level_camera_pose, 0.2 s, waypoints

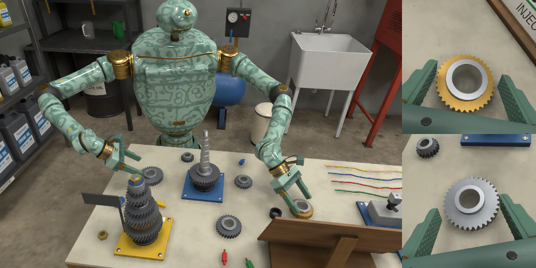R -229 680 771, 74 65 18, 24 0 -97, 75. L 357 717 629, 55 64 -53, -69 0 -72, 79. Base. Camera 1534, 1 57 82, 100 -1 0
R443670443574565518524500403075 L589679407555564447431500428079 B500500500

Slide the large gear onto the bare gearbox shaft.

L590680407555564446430500428079
